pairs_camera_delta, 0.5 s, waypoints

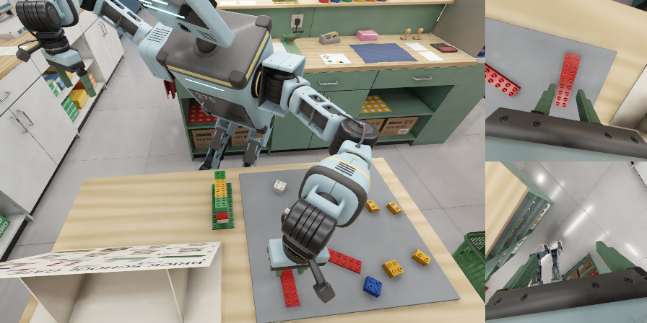R -536 -242 773, 0 68 73, -87 -36 33, 110. L 108 250 543, -1 68 73, -99 7 -8, 41. Base. Camera 625, 0 -68 -73

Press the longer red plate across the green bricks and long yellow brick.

R: position x=+0 y=+0 z=+0 | L: position x=+0 y=+25 z=+27 | base forward=+0 left=+0 turn_left=+0.0
